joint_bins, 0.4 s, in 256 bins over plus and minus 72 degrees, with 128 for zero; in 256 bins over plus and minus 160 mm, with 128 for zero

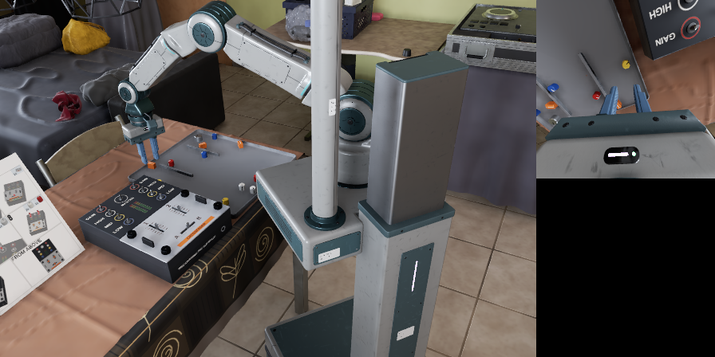R joints -47 58 -5 72 6 50 22, 517 438 96, 0 0 -100, -31 95 0, 28. Torso joints 548. Base. Camera -800 528 842, 78 -28 -56, -37 -93 -6

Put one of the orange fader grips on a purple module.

140 148 137 96 118 138 87 65 128 128 128 128
